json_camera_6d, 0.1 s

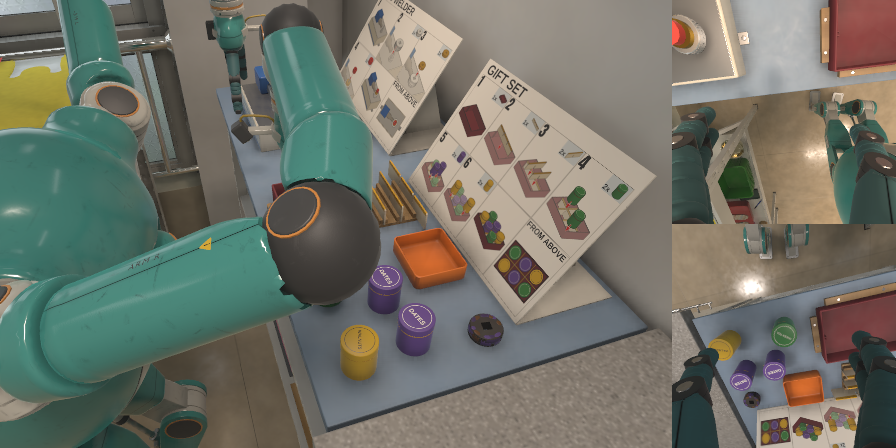R -51 -35 725, 0 76 65, -14 -64 75, 126, tips 0 -75 146, 12 74 147, -12 74 147. L -196 -271 1001, 0 76 65, 14 64 -75, 126, tips 0 75 145, 12 -74 147, -12 -74 147. Base. Camera 1517, 0 -76 -65
{"right": {"position": [-0.051, -0.035, 0.725], "rotation": [-0.990, 0.092, -0.111, -0.144, -0.642, 0.753], "gripper": 0.126, "thumb": [0.000, -0.075, 0.146], "index": [0.012, 0.074, 0.147], "middle": [-0.012, 0.074, 0.147]}, "left": {"position": [-0.196, -0.271, 1.001], "rotation": [0.990, -0.092, 0.111, 0.144, 0.642, -0.753], "gripper": 0.126, "thumb": [0.000, 0.075, 0.145], "index": [0.012, -0.074, 0.147], "middle": [-0.012, -0.074, 0.147]}, "base": [0.000, 0.000, 0.000]}

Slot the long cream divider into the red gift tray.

{"right": {"position": [-0.051, -0.034, 0.724], "rotation": [-0.990, 0.092, -0.111, -0.144, -0.643, 0.752], "gripper": 0.126, "thumb": [0.000, -0.075, 0.146], "index": [0.012, 0.074, 0.147], "middle": [-0.012, 0.074, 0.147]}, "left": {"position": [-0.196, -0.271, 1.000], "rotation": [0.990, -0.092, 0.111, 0.144, 0.643, -0.752], "gripper": 0.126, "thumb": [0.000, 0.075, 0.145], "index": [0.012, -0.074, 0.147], "middle": [-0.012, -0.074, 0.147]}, "base": [0.003, 0.012, -0.003]}
